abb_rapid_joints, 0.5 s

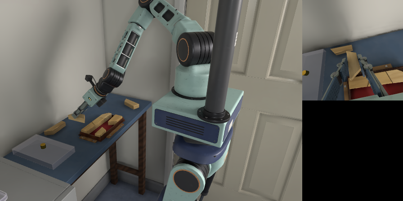R joints 39 66 41 127 14 -46 126, 564 35 98, 68 10 -72, 15 -99 0, 33. Torso joints 447. Base. Camera -212 723 625, 44 -79 -42, -87 -50 2
MoveAbsJ [38.8,66.5,41.0,126.8,14.3,-45.9,125.7], vmax, fine, tool0;
g_MoveTo 33.3;
Set_torso [446.6];
Set_base [0.0,0.0,0.0];

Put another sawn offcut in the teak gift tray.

MoveAbsJ [58.8,68.8,43.9,121.2,-16.3,-11.1,115.5], vmax, fine, tool0;
g_MoveTo 22.3;
